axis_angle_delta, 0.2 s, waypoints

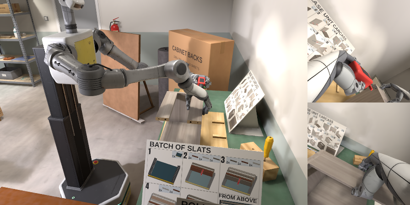R 792 -256 1011, -8 20 -98, 100 -2 -9, 54, tips 13 16 134, 24 86 135, 6 86 135, -11 86 131. L 810 78 1006, 0 -100 5, -100 0 2, 35, tips 14 -25 133, 27 -77 136, 6 -76 135, -11 -65 130. Base. Camera 798 -1183 1509, -20 87 -45, 98 21 -3

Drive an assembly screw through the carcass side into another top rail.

right position: -0.1 0.7 0.0; rotation: 0.72 0.69 0.12 1.0; gripper: 3.8; thumb: 0.3 5.6 -2.4; index: -0.2 -3.1 -0.7; middle: 0.0 -1.7 -0.4; ring: 0.0 -0.7 -0.1
left position: -0.2 -1.0 0.3; rotation: -0.36 -0.86 -0.36 1.5; gripper: 2.1; thumb: -0.1 -5.1 -2.5; index: -0.5 3.1 -1.1; middle: -0.1 1.9 -0.7; ring: 0.0 -0.2 0.1
base: 0.0 -0.1 0.0
